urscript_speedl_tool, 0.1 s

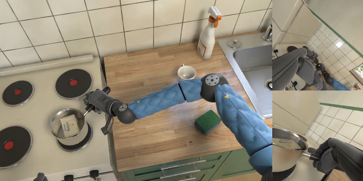R -231 801 499, -44 85 28, -61 -51 60, 10, tips 17 34 122, 25 60 123, 6 59 123, -14 44 56. L -200 526 103, 54 22 81, 84 -10 -53, 96, tips 17 13 122, 29 -106 124, 6 -107 125, -18 -107 121. Camera 894, -5 81 58, 100 6 0

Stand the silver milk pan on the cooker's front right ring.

speedl(in_tool([-0.005, -0.029, 0.059, 0.00, 0.00, 0.00]), a=5) # right
rq_move(255) # right
set_thumb([0.000, 0.000, 0.000]) # right
set_index([0.000, 0.000, 0.000]) # right
set_middle([0.000, 0.000, 0.000]) # right
set_ring([0.000, 0.000, 0.000]) # right
speedl(in_tool([0.001, 0.004, 0.001, 0.00, 0.00, 0.00]), a=5) # left
rq_move(0) # left
set_thumb([0.000, 0.000, 0.000]) # left
set_index([0.000, 0.000, 0.000]) # left
set_middle([0.000, 0.000, 0.000]) # left
set_ring([0.000, 0.000, 0.000]) # left
